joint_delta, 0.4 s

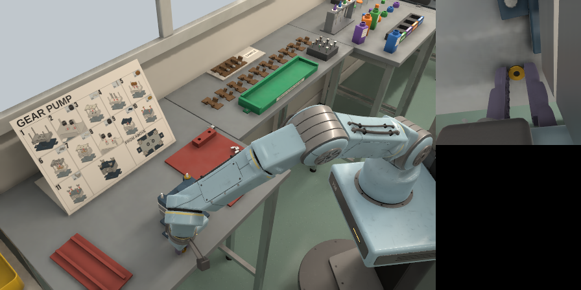R joints -28 56 -22 79 1 50 40, 673 140 14, 12 -13 -99, -74 -68 0, 16. Torso joints 532. Base. Camera 641 688 884, -9 -73 -68, -99 12 0

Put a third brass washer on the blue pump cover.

R498485496500491518495484 B500500500
